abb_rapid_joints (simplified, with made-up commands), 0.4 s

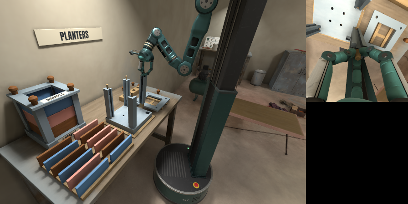R joints 12 2 136 36 -111 133, 381 -13 1081, 7 -8 -99, -59 -81 2, 4, tips 0 -10 151, 12 7 151, -7 4 151. Torso joints 844. Base. Camera 301 893 1398, 1 -87 -50, -100 -5 6
MoveAbsJ [12.2,2.4,136.2,35.7,-111.5,132.9], v10, fine, tool0;
g_MoveTo 4.3;
Set_thumb [0.0,-10.5,151.1];
Set_index [11.6,6.7,151.4];
Set_middle [-6.6,3.8,150.6];
Set_torso [844.3];
Set_base [0.0,0.0,0.0];

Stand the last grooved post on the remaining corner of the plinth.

MoveAbsJ [7.6,-1.8,140.5,35.1,-110.8,143.5], v150, fine, tool0;
g_MoveTo 31.6;
Set_thumb [1.0,17.4,131.3];
Set_index [-22.4,-16.3,119.4];
Set_middle [23.4,-12.2,123.7];
